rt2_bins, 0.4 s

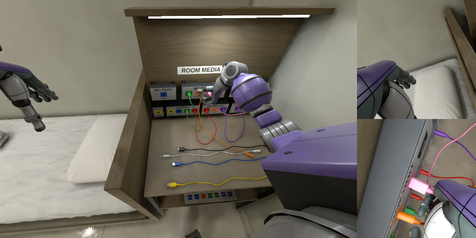R 561 -371 994, 61 68 -40, -16 -39 -91, 11, tips 18 30 106, 17 67 108, 6 43 74, -10 40 66. L 468 152 1187, 0 0 -100, -100 0 0, 96, tips 15 12 123, 21 -106 124, 4 -106 125, -13 -107 122. Base. Head -27 46. Camera 130 -36 1376, 62 -31 -72, -45 -89 0

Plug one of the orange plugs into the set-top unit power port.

0 107 122 138 125 130 133 221 128 126 128 128 128 128 128 128 128 128 128 128 128 128 128 128 128 128 0 128 128 128 128 128 128 128 128 128 128 128 128 128 128 128 128 128
